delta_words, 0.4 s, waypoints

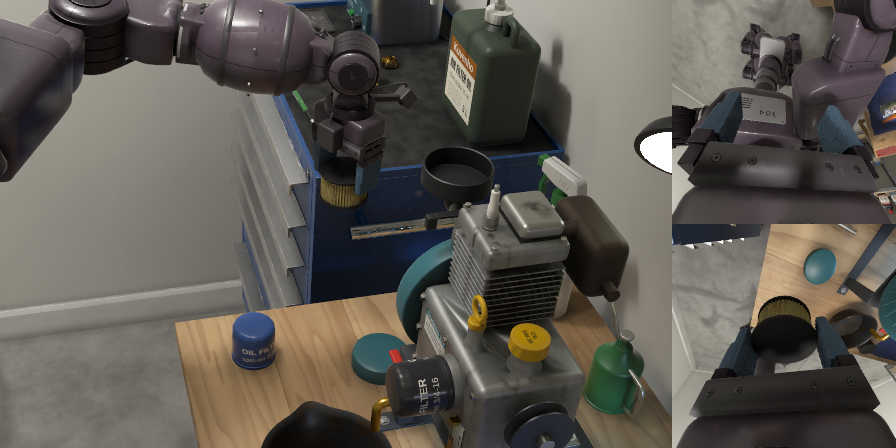R 57 799 1193, 0 100 0, 72 0 -70, 71. L -444 456 1102, 0 100 0, 87 0 -50, 94. Camera 1907, 3 60 80, 100 -5 0

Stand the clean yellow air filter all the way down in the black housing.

R right 54 up 155 near 16 cw 10 close 3 L right 0
